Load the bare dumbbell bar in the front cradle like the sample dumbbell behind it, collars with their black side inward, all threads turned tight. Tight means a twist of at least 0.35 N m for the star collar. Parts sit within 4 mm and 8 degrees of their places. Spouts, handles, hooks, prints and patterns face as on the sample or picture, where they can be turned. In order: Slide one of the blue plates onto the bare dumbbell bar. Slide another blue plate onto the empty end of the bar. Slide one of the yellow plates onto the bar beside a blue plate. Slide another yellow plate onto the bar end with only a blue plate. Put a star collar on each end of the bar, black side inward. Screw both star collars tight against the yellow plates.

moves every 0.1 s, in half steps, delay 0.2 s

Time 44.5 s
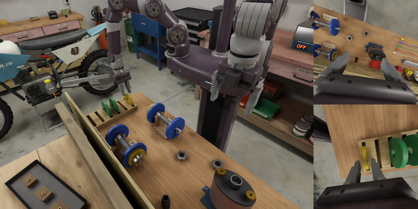C538 R447660478516597481422500438032e455536487 L548587353500600500571500430094e581494404

hold
hold
R502498501500500500468
hold
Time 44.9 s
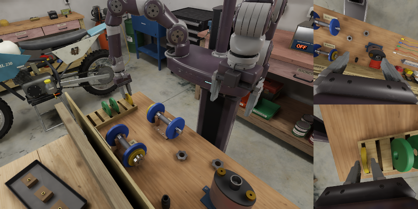C538 R448662478515597481422500438032e454539487 L548587353500600500571500430094e581494404

hold
R502498500
hold
hold
R502488500
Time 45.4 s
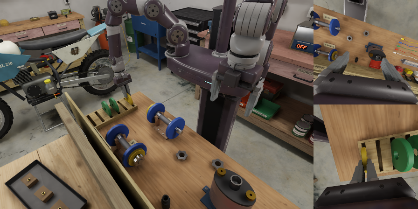C538 R448662478516597481422500438012e454539487 L548587353500600500571500430094e581494404

R502476500
R502456500
R503438497
R511436479498494500500
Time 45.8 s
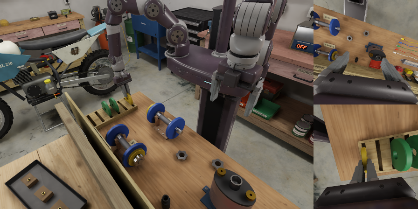C538 R448660478516597481422500438012e456535487 L548587353500600500571500430094e581494404

R522442455498486500500
R531448435498480500500
R536452421498476500500
R542456411498472500500
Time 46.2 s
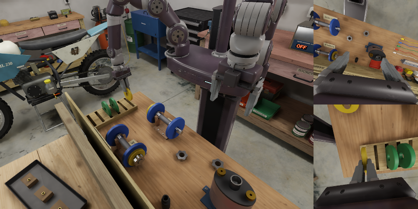C538 R450647472516597482426499433012e463524480 L548587353500600500571500430094e581494404

R547460406496470501500
R549464404494466501500
R551468405494464501500
R551470405494464501500
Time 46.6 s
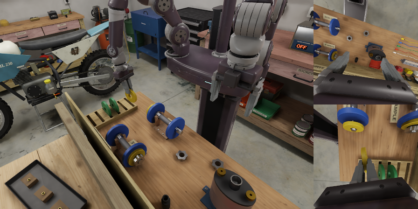C538 R457640455518597484439498421012e470518469 L548587353500600500571500430094e581494404

R555472406492462502500
R557474406493462504500
R558476408493462504500
R563480411493462504500
